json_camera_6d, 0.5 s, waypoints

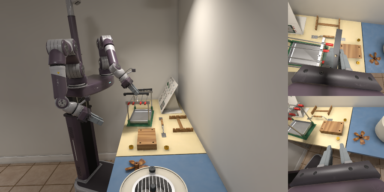R -246 143 960, 75 50 43, 35 26 -90, 26. L -51 -23 1201, 65 74 16, -12 31 -94, 18. Base. Camera 631, -5 -95 -30
{"right": {"position": [-0.246, 0.143, 0.960], "rotation": [0.561, -0.827, -0.024, 0.348, 0.262, -0.900], "gripper": 0.026}, "left": {"position": [-0.051, -0.023, 1.201], "rotation": [0.749, -0.596, -0.290, -0.117, 0.313, -0.943], "gripper": 0.018}, "base": [0.000, 0.000, 0.000]}

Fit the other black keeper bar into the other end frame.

{"right": {"position": [-0.246, 0.142, 0.961], "rotation": [0.562, -0.827, -0.025, 0.348, 0.264, -0.900], "gripper": 0.026}, "left": {"position": [-0.050, -0.023, 1.201], "rotation": [0.749, -0.594, -0.293, -0.117, 0.317, -0.941], "gripper": 0.000}, "base": [-0.016, 0.050, -0.002]}
